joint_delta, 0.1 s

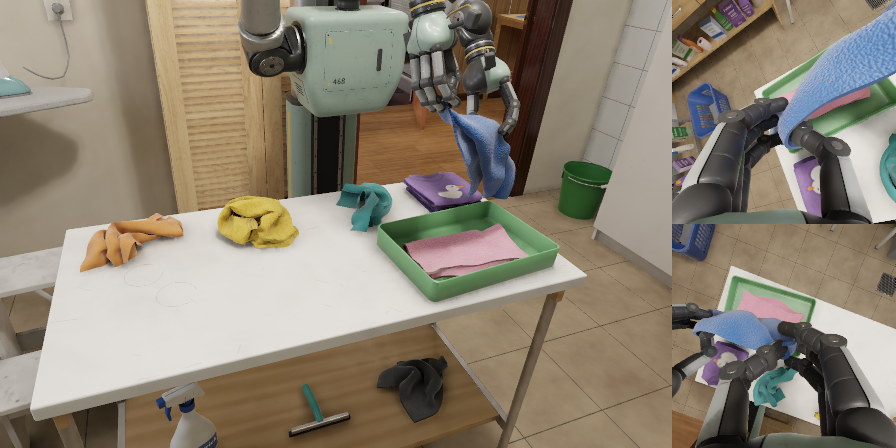R joints 146 15 -127 86 -57 37 -127, 632 -71 1130, 38 13 -92, 37 -93 2, 3, tips 0 -5 142, 23 2 144, 0 15 148, -23 6 145. L joints 142 19 -122 109 -59 4 -129, 617 79 1052, 61 -2 -79, -48 -81 -34, 2, tips 0 7 143, 23 -4 144, 0 -13 147, -23 -3 144. Torso joints 604. Base. Camera 1327 -592 1374, -78 36 -51, 40 92 3

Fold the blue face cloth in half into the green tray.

R512506492541516468456497t500506497i500500500m500489496r500498499 L513501496482492539445498t500492496i500502499m500509497r500500500 B500500500
